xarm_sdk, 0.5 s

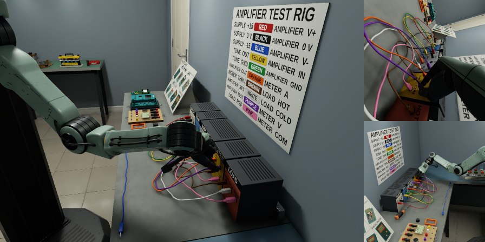R 738 262 104, 50 37 -78, -60 80 0, 0, tips 18 43 148, 22 68 150, 8 54 75, -14 52 68. Base. Camera 944 -333 576, -44 78 -44, 87 49 1
arm.set_servo_cartesian([738.4, 262.0, 104.0, 180.0, 38.5, -143.2])
arm.set_gripper_position(0)
arm.move_thumb(18.3, 43.0, 148.4)
arm.move_index(21.7, 67.7, 149.7)
arm.move_middle(8.1, 54.1, 75.5)
arm.move_ring(-14.2, 52.1, 67.5)
base.move(0.0, 0.0, 0.0)

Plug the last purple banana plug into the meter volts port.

arm.set_servo_cartesian([739.4, 263.2, 102.3, 180.1, 42.0, -143.2])
arm.set_gripper_position(10)
arm.move_thumb(18.2, 41.1, 147.9)
arm.move_index(21.8, 69.7, 150.0)
arm.move_middle(8.1, 54.2, 75.4)
arm.move_ring(-14.2, 52.2, 67.6)
base.move(0.1, 0.0, 0.0)
